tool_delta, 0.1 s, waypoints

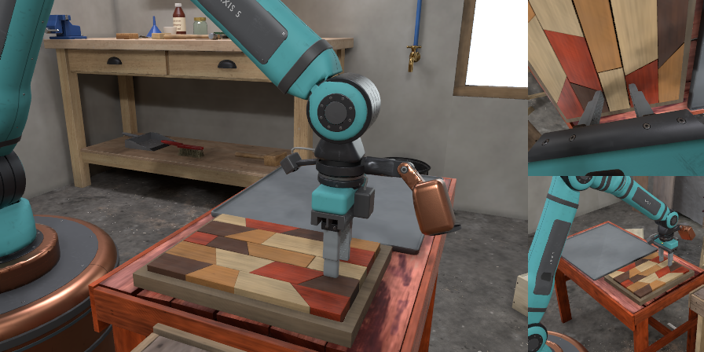R 105 322 605, 0 100 0, 43 0 90, 46. Camera 926, 0 30 95, 100 1 0

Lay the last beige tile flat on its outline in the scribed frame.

R500500498500500500499
